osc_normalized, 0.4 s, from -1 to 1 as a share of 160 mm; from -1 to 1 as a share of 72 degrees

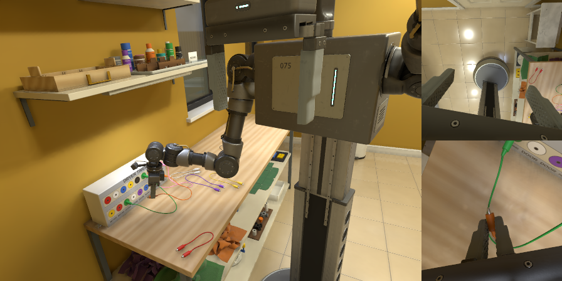R 372 -565 108, 17 -11 -98, -54 -84 0, 12. L 574 127 641, 0 0 -100, 0 -100 0, 110. Base. Camera 819 290 717, -65 -66 -38, -69 72 -8

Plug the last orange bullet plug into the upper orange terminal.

[-0.258, -0.243, 0.230, -0.001, 0.001, -0.373, 1.00, 0.000, 0.000, 0.000, 0.000, 0.000, 0.000, -1.00, 0.000, 0.000, 0.000]
